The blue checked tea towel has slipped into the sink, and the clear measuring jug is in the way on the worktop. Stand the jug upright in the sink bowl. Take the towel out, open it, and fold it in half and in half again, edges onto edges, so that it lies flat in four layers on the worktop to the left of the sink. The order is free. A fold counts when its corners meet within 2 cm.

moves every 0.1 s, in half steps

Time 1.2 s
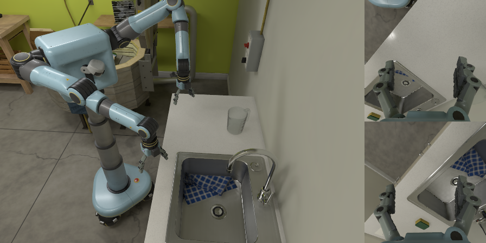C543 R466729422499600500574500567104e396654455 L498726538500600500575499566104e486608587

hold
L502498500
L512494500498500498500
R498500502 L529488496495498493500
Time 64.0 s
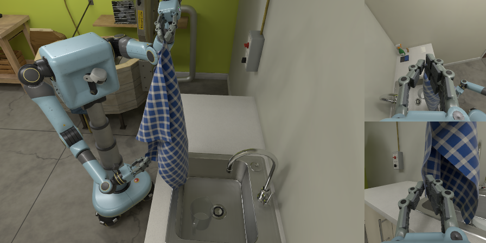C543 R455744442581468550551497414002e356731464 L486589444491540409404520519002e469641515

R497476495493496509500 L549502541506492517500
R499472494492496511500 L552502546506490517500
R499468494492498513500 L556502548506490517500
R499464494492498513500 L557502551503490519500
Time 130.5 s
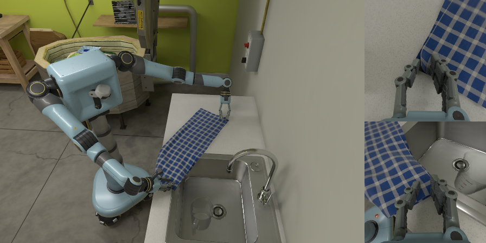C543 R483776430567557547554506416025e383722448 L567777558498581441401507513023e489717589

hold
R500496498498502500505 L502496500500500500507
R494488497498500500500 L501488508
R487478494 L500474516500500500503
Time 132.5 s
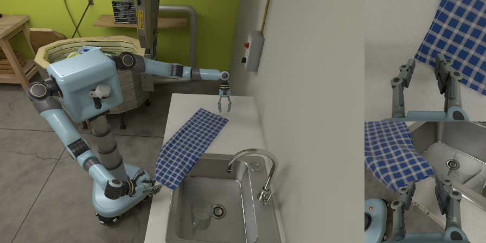C543 R466766418571553547559494419040e370738448 L565767562504587450402512513040e485718602

R453500479487490480500 L492532497512486486500
R454500481485490480500 L496528499510486487500
R454500483483492479500 L496526499506488489500
R456500485483492477500 L496526501503492490500
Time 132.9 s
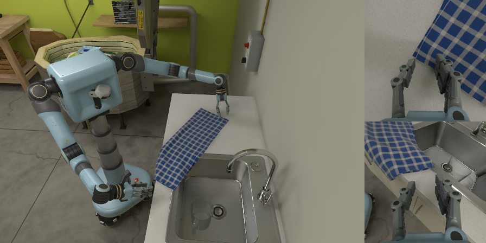C543 R456766414576547545561474425040e361745447 L564774562517589457402521505040e479721611

R459500488483492477500 L498524502501494492500
R463500489481492477500 L500520500501496494500
R465502491479492477500 L500514500
R469502493479494477500 L500506500500498498500
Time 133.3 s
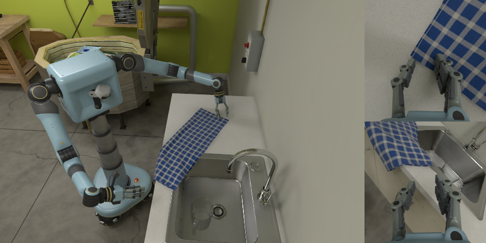C543 R448766412581540543559453434040e352750448 L565778562521588458403524503040e478722613

R472500498479494477500 L500502498
R475500502479494477500 L499494494
R479502505479494479500 L495484489
R483502508481494479500 L490472482502502502500
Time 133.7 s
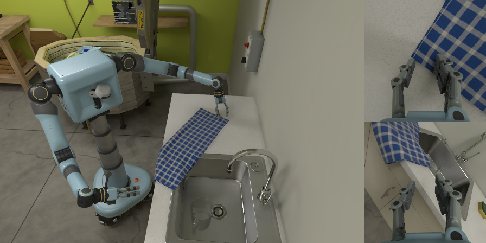C543 R443767412585533541552434446040e345755450 L564775560521589459403524502040e477721614

R484502510481496477500 L485462478504506503500
R486506510479496477500 L482462473504510503500
R486510512479496479500 L478466471506512503500
R484510512479498481500 L479472467506512501500
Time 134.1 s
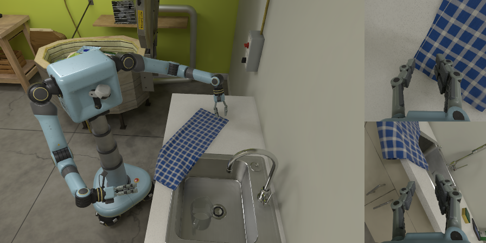C543 R440768415589525539540418459040e339758454 L560768554517591461403522510040e479720613

R484512510481498481500 L477480462506514501503
R486516512481498481500 L474482456506518499500
R486518512480498483500 L473482448506520499503
R486518514480498483500 L472484441507522497500
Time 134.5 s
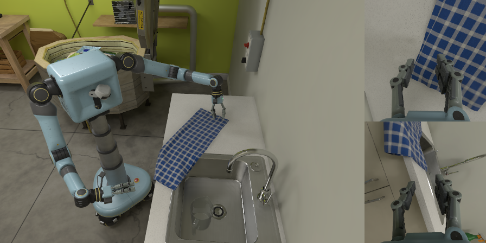C543 R436772417591518536529408473040e335761458 L554764544513592464406523524044e480723608

R486520512480498483500 L471484437505524497500
R486522512480500483500 L467486435505526495500
R486522514480500483500 L466486430507526495503
R486524514482500485500 L464488428507528495500
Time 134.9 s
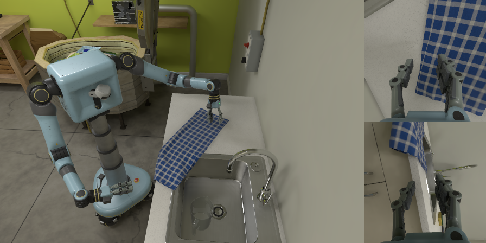C543 R433777420593512534517402487040e331764462 L547761529510594466413525543047e480730597

R486524512482500485500 L464488426505528495500
R486526514482500485500 L462490426505528495500
R488524514482500487500 L462492426507530493503
R493514509489500492500 L460494428507530493500
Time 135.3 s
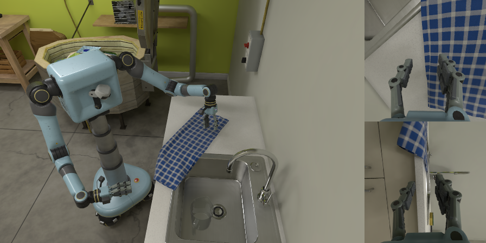C543 R431782423594507533507400501040e328765465 L539759513507595469427526563050e479736581

L458498427507530495500
L456500427507530497500
L454500425507530495500
R498500500 L451500420507528495500
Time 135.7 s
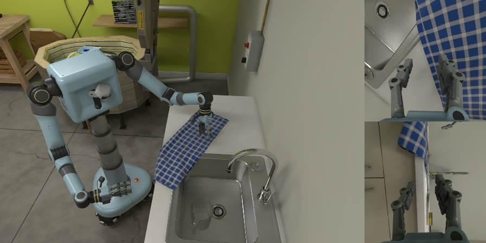C543 R431782423594506533507400501040e328765466 L529760497504596473444525579050e475741563

L447502418507528497504
L446502413505530497500
L444502411505530497503
L440504411505528497500
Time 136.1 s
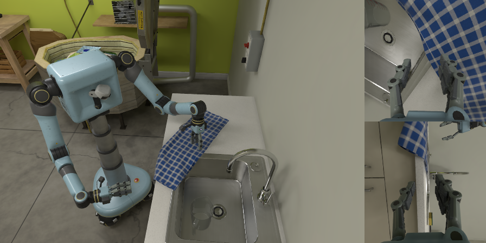C543 R431782423594507533507400501040e328765465 L517760478501597476463522590055e467742543

L440504409505528497500
L440504411505528497500
L440504414507528495500
L441504419507526495500
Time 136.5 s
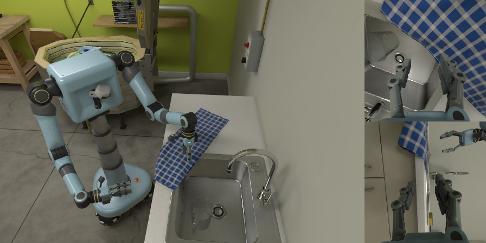C543 R431782423594507533507400501040e328765465 L504762458499598481484519597055e457739525

L442506423507526495503
L444506429509526495500
L447506434509526493504
L451506444509526495500
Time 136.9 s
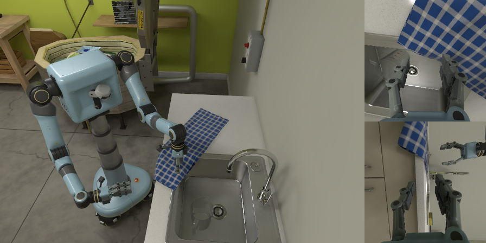C543 R431782423594506533507400501040e328765465 L493763443500599488504512599060e448732512

L454508453509526495500
L459508462509524495500
L462508466508522497500
L464512471508520499500
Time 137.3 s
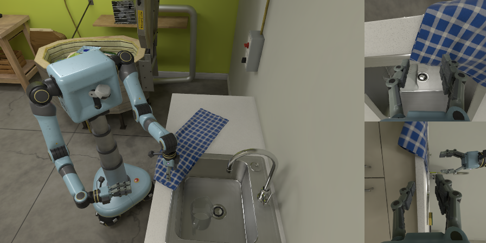C543 R431782423594506533507400501040e328765465 L484766434501600496522504597060e443725505

L468514473508520501500
L471514478506520503500
L475514480503516505500
L485510490502510502500
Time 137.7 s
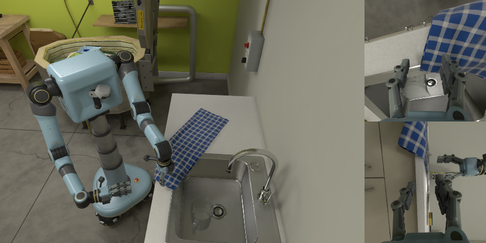C543 R431782423594506533507400501040e328765465 L478769430499600500534500594060e442718501

hold
hold
hold
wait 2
R502498502 L500498500
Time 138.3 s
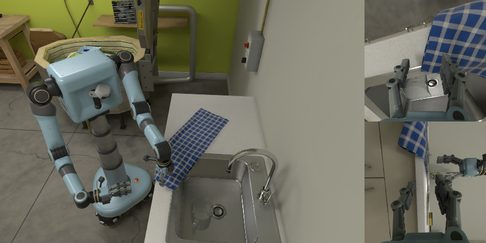C543 R431782423594506533507400501040e328765465 L478769430499600500535500594060e442717500

L502498498
hold
hold
hold
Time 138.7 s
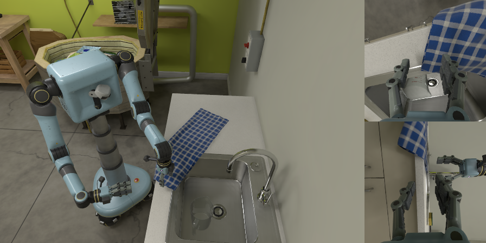C543 R431782423594506533507400501040e328765466 L478769429499600500535500594060e442716500

L495518505502500498500
L493538509505500497500
L493542507505500497500
L495534505
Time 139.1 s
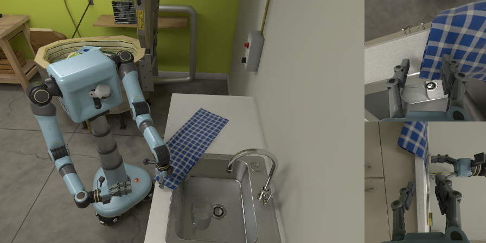C543 R431782423594506533507400501040e328765466 L477776430501600503535497594060e441718500

L497526504
L498522502
L500518500
L500514500
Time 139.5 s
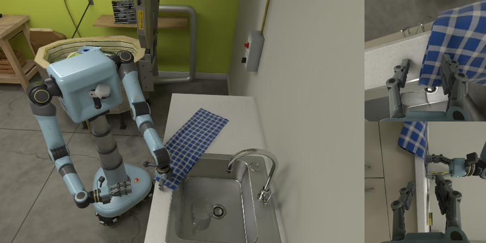C543 R431782423594506533507400501040e328765466 L477781431501600503535497594060e441718500

hold
hold
L500502502
hold
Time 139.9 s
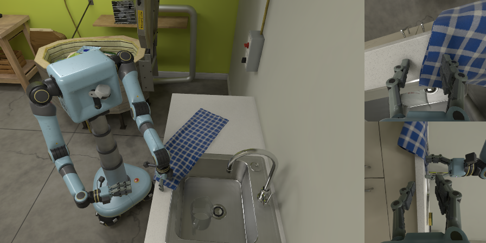C543 R431782423594506533507400501040e328765466 L477782431501600503535497594060e441718500

hold
L500500500500500500496
L502502502
L501502504500500500488
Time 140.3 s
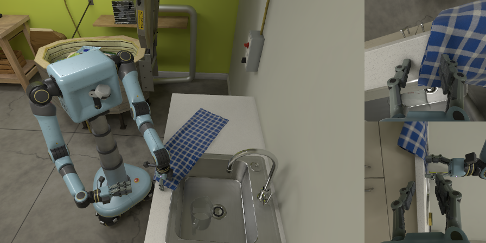C543 R431782423594506533507400501040e328765466 L477782431501600503535497594054e441718500

L501502506
L503504508500500500487
L503504508
L503504510500500502488
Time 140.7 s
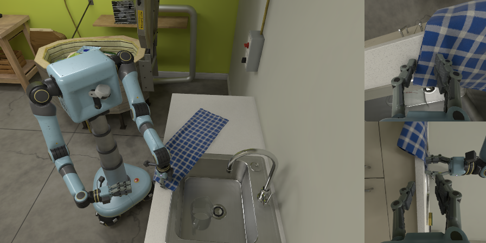C543 R431782423594506533507400501040e328765466 L478781433502600503535496594036e440721502

L504504513
L504504513500500502490
L504504513500500502490
L505504511500500500490
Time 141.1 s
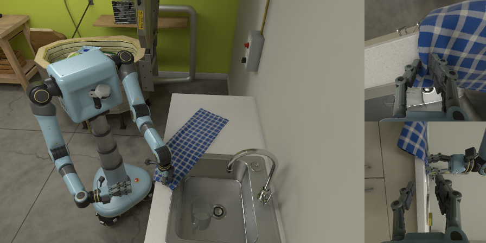C543 R431782423594506533507400501040e328765466 L479781435501600503535497594017e440724503

L505504511500500500490
L503502510500500502493
L503502508500500502495
L503500508
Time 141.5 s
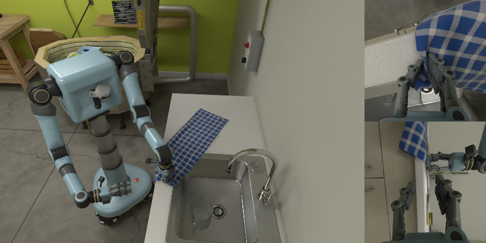C543 R431782423594506533507400501040e328765466 L479781437501600503535497594006e440727504

L503500508
L503500507
L501498504
L502494502
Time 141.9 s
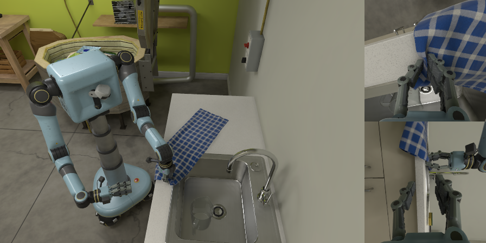C543 R431782423594506533507400501040e328765466 L479781438501600503535497594006e439728505

L504490503
L506484501
L508478499
L510474499
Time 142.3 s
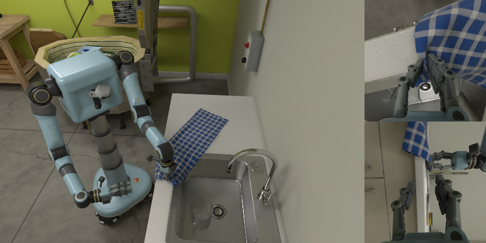C543 R431782423594506533507400501040e328765466 L481777438501600503535497594006e440727505

L506482501
L502492500
hold
hold
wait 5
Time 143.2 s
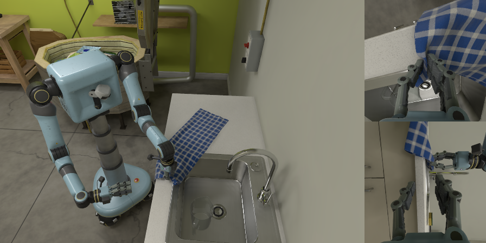C543 R431782423594506533507400501040e328765466 L482776438501600503535497594006e441726505

L506498487492498503500
L514496474483494504500
L518496470479492505500
L518496470479492505500
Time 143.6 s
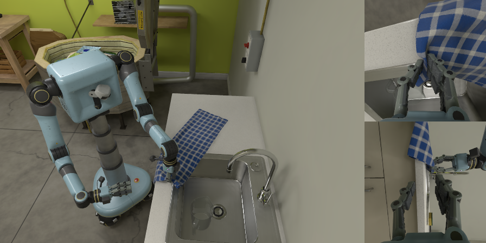C543 R431782423594507533507400501040e328765466 L485775432498600492531509595006e444725505

L517496468479492505500
L517494468477492505500
L516496470477492507500
L516496470479492507500
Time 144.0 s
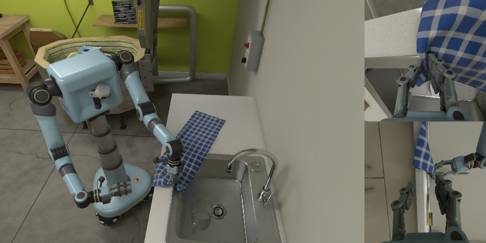C543 R431782423594506533507400501040e328765466 L488775425494597476525525594006e447723506

L518496470479492505500
L516496470477492503500
L516496470477490503500
L516498472479490505500
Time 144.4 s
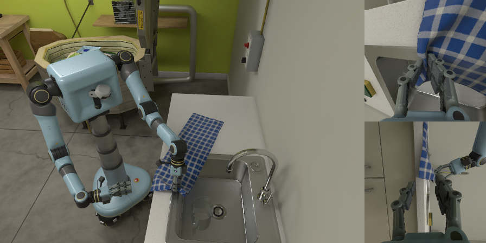C543 R431782423594506533507400501040e328765466 L492774419493591460517540590006e450723507

L510498483
L503498494
L498498500498500500500
hold
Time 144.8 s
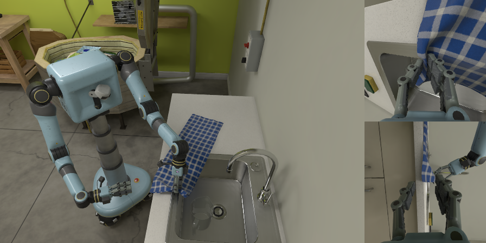C543 R431782423594506533507400501040e328765466 L493774417493590457516544588006e451722508

hold
hold
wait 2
R509504495497500493503 L496498501
R520510491492500487505 L490498501
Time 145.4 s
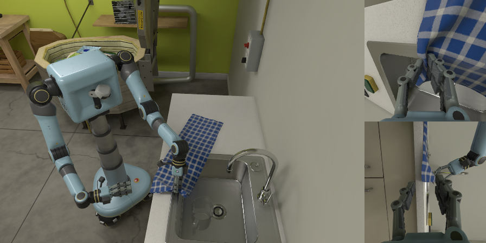C543 R432782423594505533505400502042e329765465 L493774417493590457516544588006e451723508

R524512489490502484500 L486498500
R522512489490502486500 L486496500
R522512491492502487500 L488496502
R522512491492502487505 L488496502
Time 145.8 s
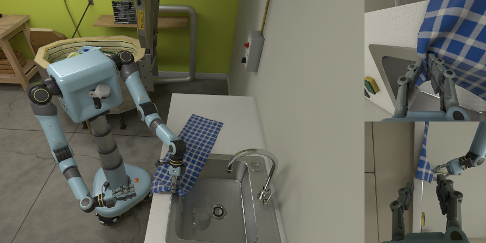C543 R437785421595496532493401509045e336763462 L490773417493590457516544588006e449726508

R522514489490500486500 L488498502
R522512489492500487500 L488498500
R513506494495502491500 L492498499
R504502499
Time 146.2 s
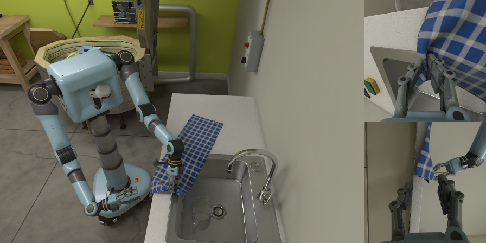C543 R441788418594489532484402514050e343759457 L488773417493590457516544588006e447728509

L498498502
hold
hold
R517504507500500502503
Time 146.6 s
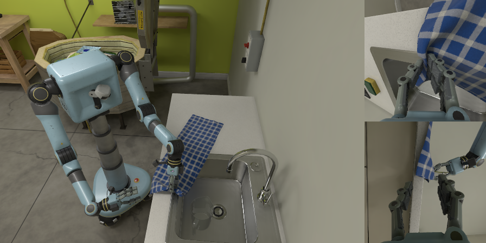C543 R441788419594489531484402515050e343759457 L487773418493590457516544588006e447728509

R534506513500500500506
R542504514
R538504514
R538500514
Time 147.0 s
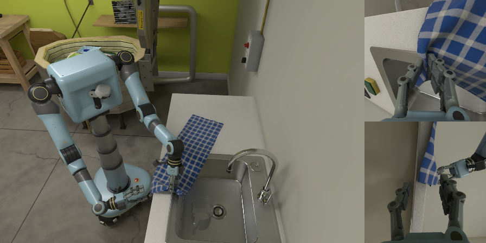C543 R450789422594489532484402514056e351756456 L488773418493590457516544588006e447728509

R538498514
R533496511
R523494507500500502487
R513494506
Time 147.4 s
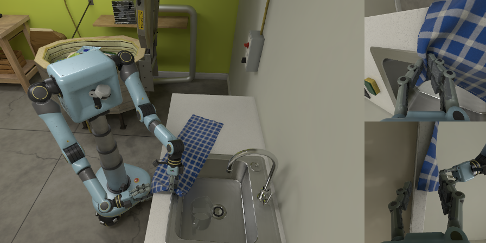C543 R457788424594489532484402514048e356753455 L488773418493590457516544588006e447728509

R504492503500500500477
R498492500
R498492500500500500479
R498492500
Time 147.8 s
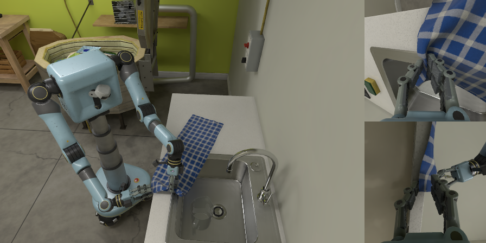C543 R457787424594489532484402514018e356753456 L487773418493590457516544588006e447728509

R500492502500500500476
R500492500
R500490500
R498492500
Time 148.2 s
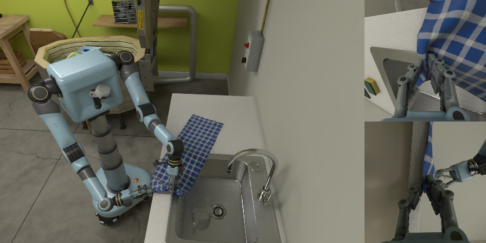C543 R457785424594490532484402514003e355754457 L488773418493590457516544588006e447728509

R498494502
R500494502
R500492502
R500484500
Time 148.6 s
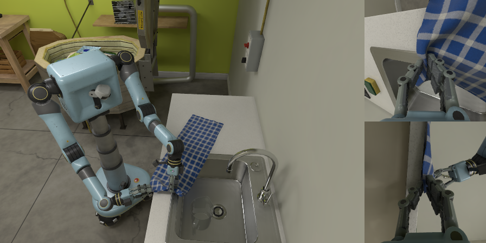C543 R457783424594490532484402514003e354755458 L488773418493590457516544588006e447728509

R500480502
R498486502
hold
R500498500
R500498500
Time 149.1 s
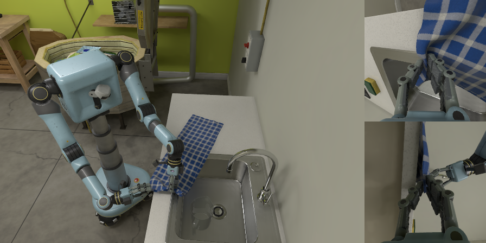C543 R457781424594490532484402514003e353756459 L487773418493590457516544588006e447728509

hold
hold
hold
R490476497505496505500 L491484493498502502500
R479454491509492509500 L482466485496502501500
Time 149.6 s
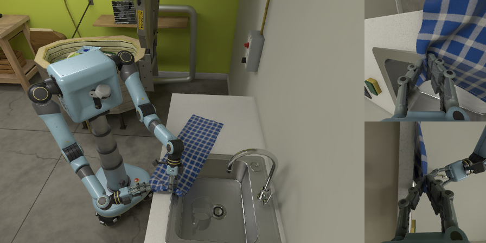C543 R456778423594491533487402512003e352757460 L486771416492589456516545588006e447727508

R475442490510492512500 L478454485496502501500
R477438493514492512500 L480454487496504501500
R479436495514494514500 L484452488493504503500
R480432495514494516500 L486448488493502503500
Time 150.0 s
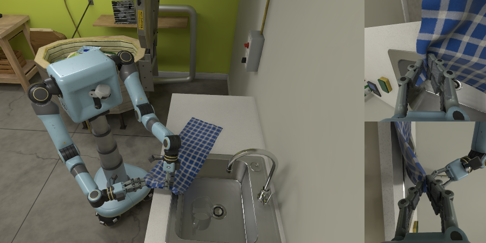C543 R451765421593498537497400502003e346759460 L482761414490587453518548586006e445726507

R480430497516496518500 L487444492495502503500
R482428497515496520500 L489442494493502503500
R486426500517498521500 L492438497494502501500
R490422503517498519500 L494436499494502501500
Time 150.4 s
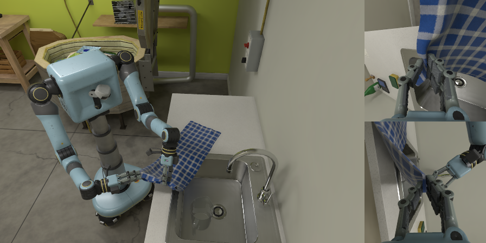C543 R447749421592508539513401490003e344759457 L480748412488585449518552583006e445724505

R489418505516498518500 L496432501493502503500
R491412505516498518500 L495428505493500503500
R491406507516498516500 L497418508492500503500
R491402507516498516500 L495412509492500503500
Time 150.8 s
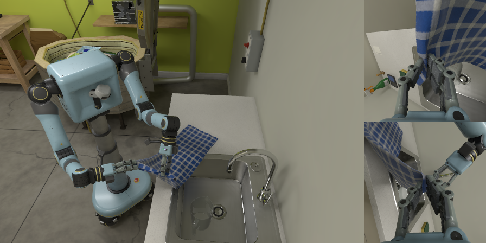C543 R445729422589516542526406479003e346755452 L479731414486582444518557580005e446721504

R491398507514498516500 L494408511492500503500
R491396507512498514500 L494406511492500503500
R493398507512498514500 L496406514490498501500
R493400507512496514500 L494406513488498500500
